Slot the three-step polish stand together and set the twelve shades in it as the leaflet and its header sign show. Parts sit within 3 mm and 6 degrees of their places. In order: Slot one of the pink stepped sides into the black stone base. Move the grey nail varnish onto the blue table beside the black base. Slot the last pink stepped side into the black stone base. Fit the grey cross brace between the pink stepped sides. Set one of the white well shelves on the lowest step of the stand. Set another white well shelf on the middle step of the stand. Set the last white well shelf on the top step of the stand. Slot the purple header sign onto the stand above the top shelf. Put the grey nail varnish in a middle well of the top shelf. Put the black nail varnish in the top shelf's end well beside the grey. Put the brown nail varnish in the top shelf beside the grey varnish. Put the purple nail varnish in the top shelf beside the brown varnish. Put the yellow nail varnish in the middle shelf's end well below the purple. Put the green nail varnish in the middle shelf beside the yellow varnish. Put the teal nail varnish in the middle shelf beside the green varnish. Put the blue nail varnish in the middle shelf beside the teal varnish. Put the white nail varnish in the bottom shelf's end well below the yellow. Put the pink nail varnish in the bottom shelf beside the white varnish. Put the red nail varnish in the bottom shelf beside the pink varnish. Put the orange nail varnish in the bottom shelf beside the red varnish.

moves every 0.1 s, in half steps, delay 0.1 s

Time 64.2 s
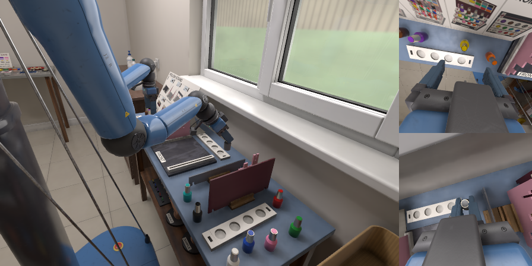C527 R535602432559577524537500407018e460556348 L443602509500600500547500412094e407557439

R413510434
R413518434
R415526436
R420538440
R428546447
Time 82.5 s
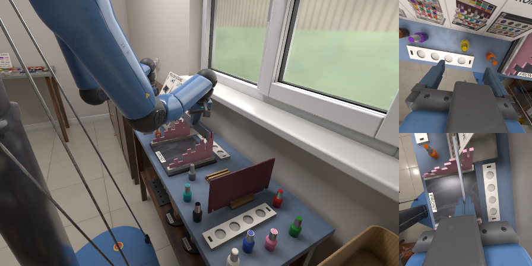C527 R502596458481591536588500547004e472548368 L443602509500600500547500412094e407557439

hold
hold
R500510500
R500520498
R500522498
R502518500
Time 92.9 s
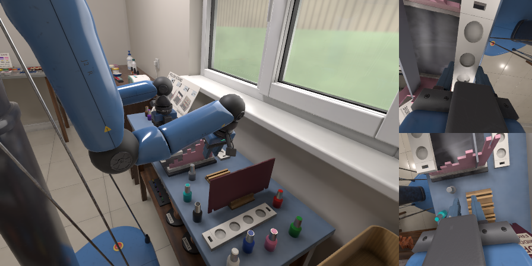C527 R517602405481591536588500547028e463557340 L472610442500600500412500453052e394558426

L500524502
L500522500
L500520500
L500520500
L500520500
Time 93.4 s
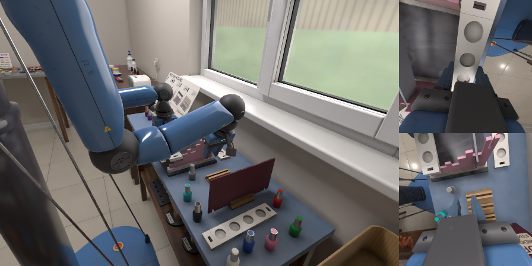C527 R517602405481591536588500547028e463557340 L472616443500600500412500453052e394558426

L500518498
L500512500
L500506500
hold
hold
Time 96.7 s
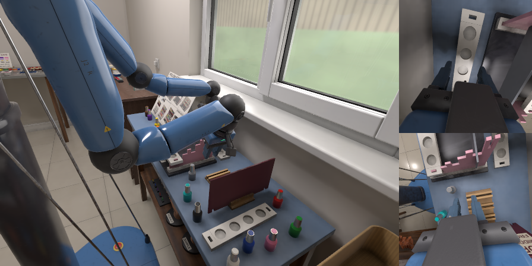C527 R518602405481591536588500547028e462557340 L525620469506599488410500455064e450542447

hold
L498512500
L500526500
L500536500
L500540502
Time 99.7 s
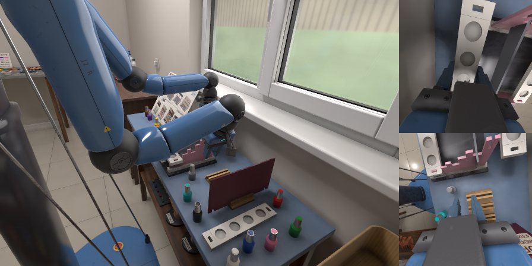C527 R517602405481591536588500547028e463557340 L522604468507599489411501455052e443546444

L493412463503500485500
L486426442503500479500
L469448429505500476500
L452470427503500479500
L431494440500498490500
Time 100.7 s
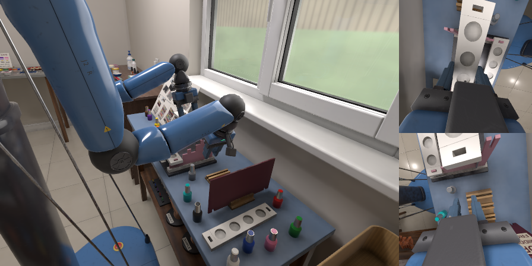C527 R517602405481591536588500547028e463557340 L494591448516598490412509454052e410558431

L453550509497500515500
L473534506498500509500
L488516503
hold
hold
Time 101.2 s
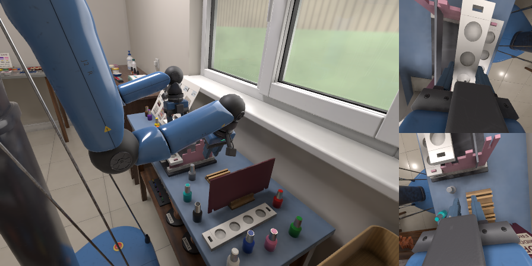C527 R517602405481591536588500547028e463557340 L485602450507599488412500453052e407558430

L500510500
L500522500
L500524498
L502520500
L500520500
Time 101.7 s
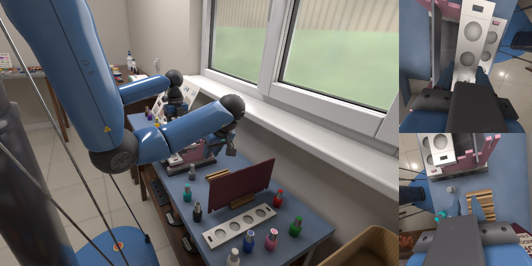C527 R517602405481591536588500547028e463557340 L485606449507599488412500453052e406558430

L500520500
L500520500
L500518500
L498514500
L500506500
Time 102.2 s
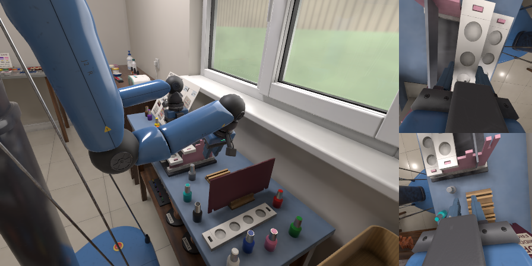C527 R518602405481591536588500547028e463557340 L485612449507599488412500453052e406558430

hold
hold
hold
L500500500500500500512
hold
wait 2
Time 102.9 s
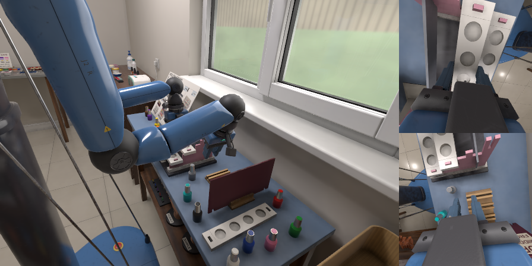C527 R517602405481591536588500547028e463557340 L485612450507599488412500453064e406558430

hold
hold
R503498495500504498536 L498488500
R508492490501510498500 L498470500
R514486480501518496500 L494450512
R518484471501528494500 L487434532
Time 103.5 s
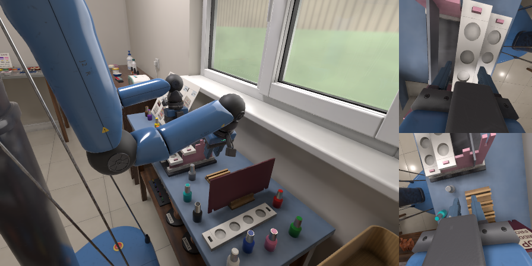C527 R519600403486592537592498540036e461558338 L484606451507599488412500453064e406558430

R521480466503534493500 L478436554
R522478464503536493500 L468452575
R524478464501536494500 L461472589
R524478464499536496500 L459486596
R526478463498536499500 L461496597
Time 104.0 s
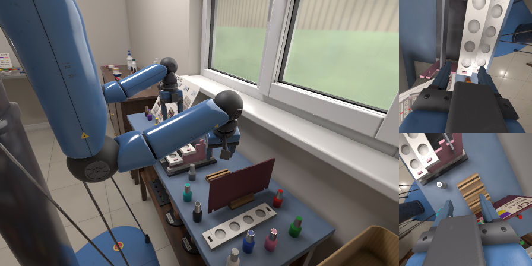C527 R526594393504591540599492507064e454558334 L476595471507599487412500453064e409558433

R524478462498536499500 L459504598
R524478462498536499500 L459510598
R522478462496536501500 L459514598
R520480461495536503500 L461514597
R520480461493536506500 L459514598
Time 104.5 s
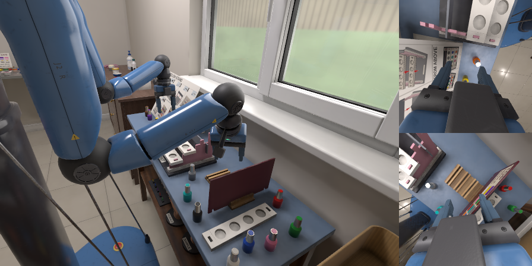C527 R532589382517593534596493473064e452558333 L465597498507599487412500453064e413556443

R520480462494534508500 L459514598
R520482462492534510500 L459516598
R520486461490534511500 L460514593
R518490461490534511500 L463512589
R516496463491532512500 L468510575
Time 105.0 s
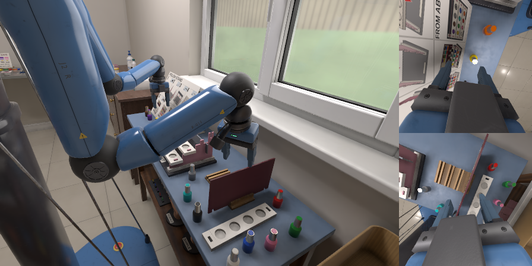C527 R537584371517596521583498444064e457558335 L454601524507599487412500453064e416551459

R514500464489532513500 L478508554
R514506464489532513500 L487504532
R514514464489532515500
R514530462489530515500
R512548464487530515500
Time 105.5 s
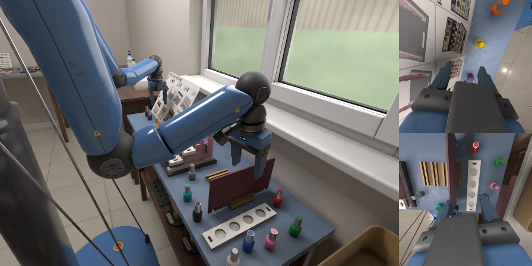C527 R541588361508599507562501422064e464557336 L450602532507599488412500453064e416549465

R511568469489526515500 L500500500
R509586477492520510500
R505598486495512505500
R501598496
R500582498
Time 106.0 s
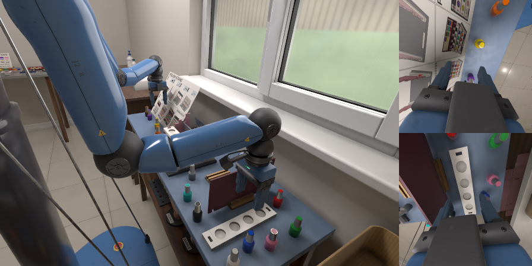C527 R543612356500600500549500413064e466557336 L450602532507599488412500453064e416549465

R498558500
R498534500
hold
hold
R500498500
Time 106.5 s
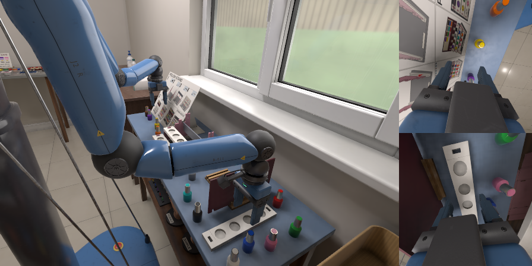C527 R543620356500600500549500413064e466557336 L450602532507599488412500453064e416549465

hold
R502506500
R502518501
R502530501
R500540500
R500538500
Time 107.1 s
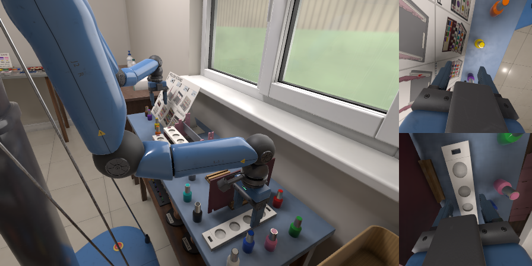C527 R543625356500600500549500413064e467557336 L450602532507599488412500453064e416549465

R500530500
R500518500500500500460
R500508500500500500460
R500502500500500500460
R500500500500500500460
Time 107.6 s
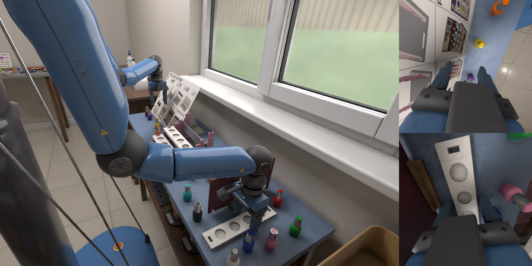C527 R543631356500600500549500413054e468557337 L450602532507599488412500453064e416549465

R500500500500500500490
R500500500500500500490
R500500500500500500490
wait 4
R500480500
R500456500
R500428500
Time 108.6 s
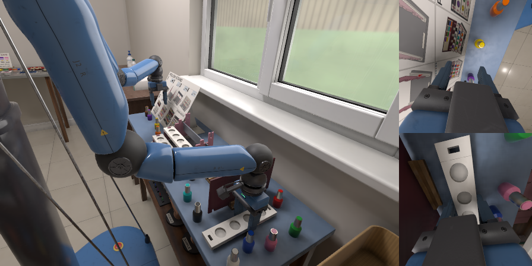C527 R543627356500600500549500413052e467557336 L451602532507599488412500453064e416549465

R498408500
R498396500
R497396505500498500500
R494398518500494498500
R487404532501486494500
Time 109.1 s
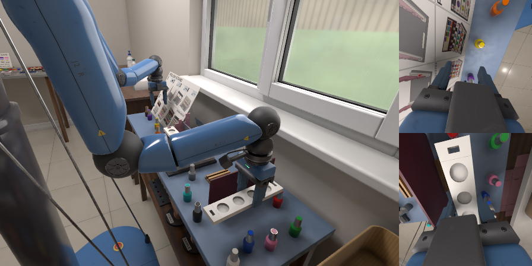C527 R543600358501600500551500414052e466557337 L450602532507599488412500453064e416549465

R479420552504478491500
R471438568504472489500
R468458575506468488500
R467476578506466488500
R467486580506466488500
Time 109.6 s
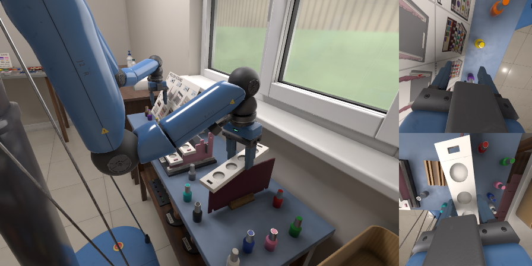C527 R535585376511599505572496430052e463557339 L450602532507599488412500453064e416549465

R465490580506466490500
R464492582506466492500
R464494582504466493500
R464496582503464493500
R462496585503464495500
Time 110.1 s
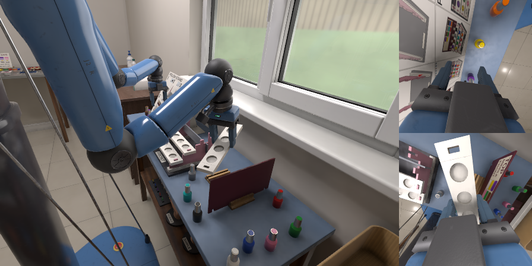C527 R525583399516598513590491457052e461557341 L450602532507599488412500453064e416549465

R462498585501464498500
R462500583500464498500
R460502583498464499500
R459504581496464501500
R461506579492466502500
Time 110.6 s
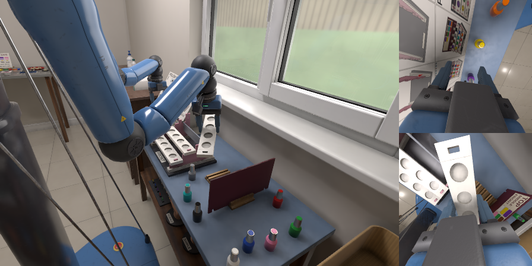C527 R515584422512598517599489490052e464555351 L450602532507599488412500453064e416549465

R461508579492466502500
R460510577491466504500
R462512577489466505500
R462512575488466503500
R461514573488468503500
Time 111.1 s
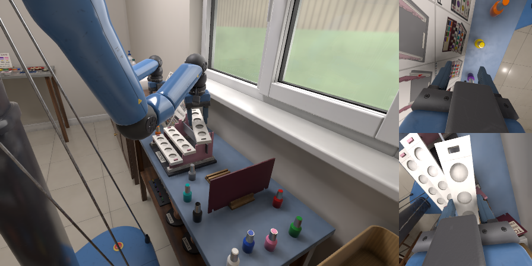C527 R504588443505599509597493524052e468549368 L450602532507599488412500453064e416549465

R464514568489470505500
R469512563489472505500
R476510547493478504500
R483506531495484503500
R491502514
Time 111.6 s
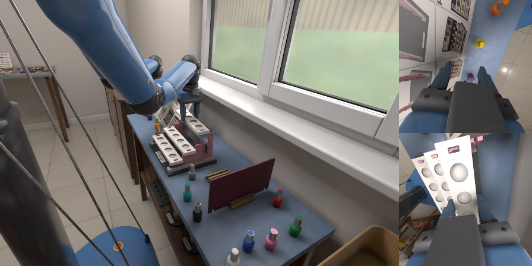C527 R496591458500600500589500546052e470541383 L450602532507599488412500453064e416549465

hold
hold
hold
R502510500
R502520500
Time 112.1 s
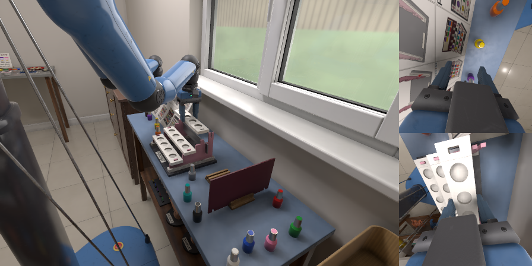C527 R496592459500600500588500547052e470540384 L450602532507599488412500453064e416549465

R500524498
R500522498
R500522498
R500520500
R500522500
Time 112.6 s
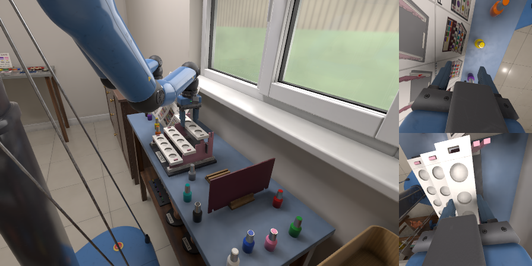C527 R496599458500600500588500547052e470541383 L450602532507599488412500453064e416549465

R500522500
R500520500
R500518500
R500514500
R500506500
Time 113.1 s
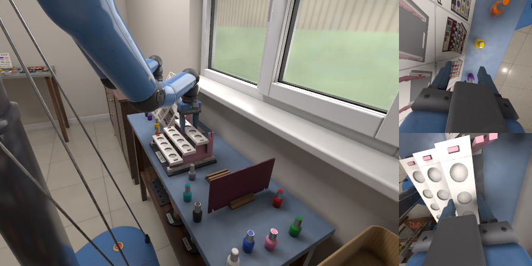C527 R496605459500600500588500547052e470540383 L450602532507599488412500453064e416549465

hold
hold
R500500500500500500512
hold
hold
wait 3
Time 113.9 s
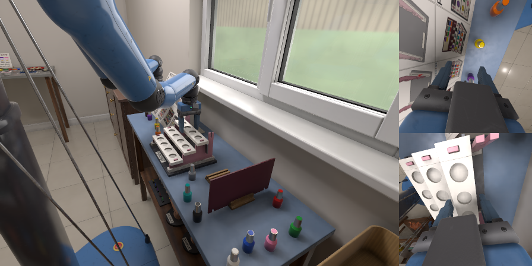C527 R496605459500600500588500547064e470540384 L450602532507599488412500453064e416549465

R500490498
R500470498
R506448488504506499471
R516430474508516498500
R525430457509524496500
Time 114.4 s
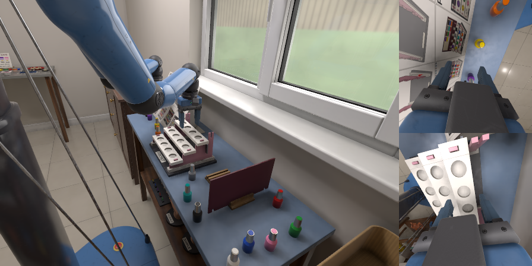C527 R498595456501600503591498542062e469543380 L450602532507599488412500453064e416549465

R530442446511530495500
R533458441514532497500
R535468440516532496500
R538474442515534494500
R538478442513534495500
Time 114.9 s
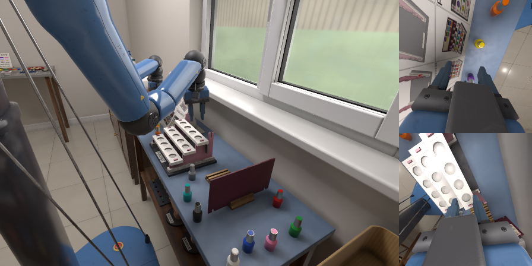C527 R507583441508598516599490512035e468551364 L450602532507599488412500453064e416549465

R535482440514532497500
R535486440514532497500
R535490440513534495500
R536492442513534495500
R536496442515532494500
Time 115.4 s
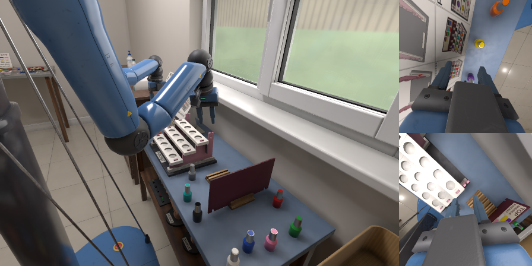C527 R517579425518595524597487479035e464556351 L450602532507599488412500453064e416549465

R537498440515532494500
R537502438513532495500
R537504440514532497500
R535506440516532496500
R535508440515534494500
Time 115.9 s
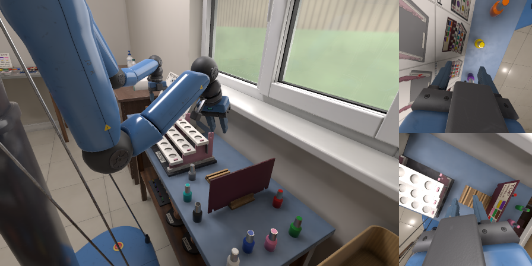C527 R527580408530590531585489449035e457558338 L450602532507599488412500453064e416549465

R537512438513534495500
R537514438513532495500
R537516440513532495500
R537518440513534495500
R535520440513532495500
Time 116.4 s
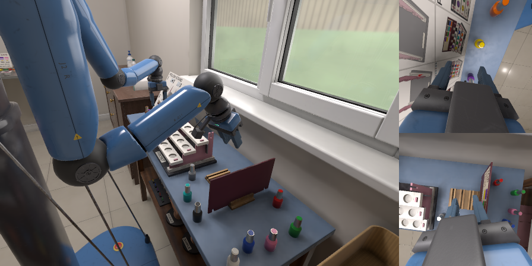C527 R537584391544584531565494424035e448558331 L450602532507599488412500453064e416549465

R532520441513530495500
R527518450511526495500
R520514464507520496500
R512508479504512499500
R504502493502504500500
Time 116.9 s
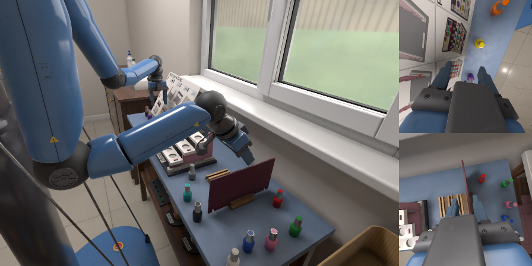C527 R544588380552580528547500412035e443558328 L450602532507599488412500453064e416549465

R502500500
hold
hold
R500512500
R500526500
R500536500
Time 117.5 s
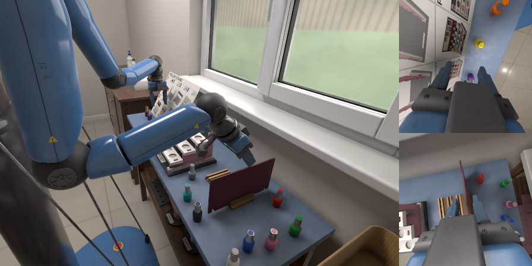C527 R544590379553580528547500412035e443558328 L450602532507599488412500453064e416549465

R500540500
R498536499
R498526499500500500465
R500514500
hold
